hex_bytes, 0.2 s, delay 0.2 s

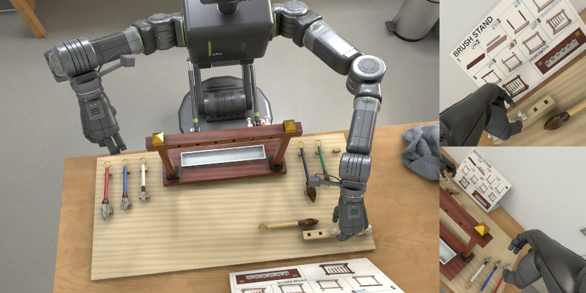R -269 766 371, 0 100 1, 28 1 -96, 40, tips 15 19 124, 24 75 125, 6 74 125, -10 40 66, -21 39 59. L 327 998 187, 1 100 -6, -7 6 100, 19, tips 15 -23 125, 15 -71 126, 6 -43 74, -10 -40 66, -21 -40 59. Base. Camera 1090, -1 91 41, 100 2 0

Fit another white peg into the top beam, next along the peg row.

80080080080080080094D800800800800800800800800800800800800800800800805802803800800800CCB800800800800800800800800800800800800800800800800800800
